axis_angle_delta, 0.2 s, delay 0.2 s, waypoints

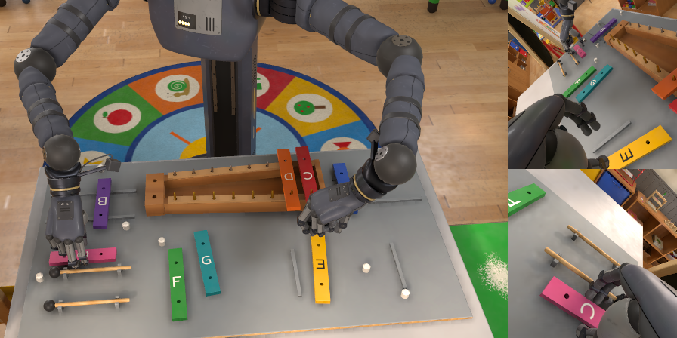R 696 -71 28, -1 0 -100, 93 36 0, 36, tips 15 22 124, 23 72 125, 6 73 125, -10 40 66, -22 39 59. L 579 423 140, 0 0 -100, -27 96 0, 35, tips 16 -22 124, 23 -72 126, 6 -72 125, -10 -40 66, -21 -39 60. Camera 1389 499 1104, -68 -19 -71, -28 96 1

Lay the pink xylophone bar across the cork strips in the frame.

right position: -0.5 -0.2 -0.2; rotation: -0.96 -0.16 -0.25 0.6; gripper: 3.6; thumb: 0.0 0.0 0.0; index: 0.0 0.0 0.0; middle: 0.0 -0.1 0.0; ring: 0.0 0.0 0.0; little: 0.0 0.0 0.0
left position: 0.0 0.1 0.0; rotation: -0.02 -0.24 0.97 0.6; gripper: 3.4; thumb: 0.0 0.0 0.0; index: 0.0 0.0 0.0; middle: 0.0 0.0 0.0; ring: 0.0 0.0 -0.1; little: 0.0 0.0 -0.1
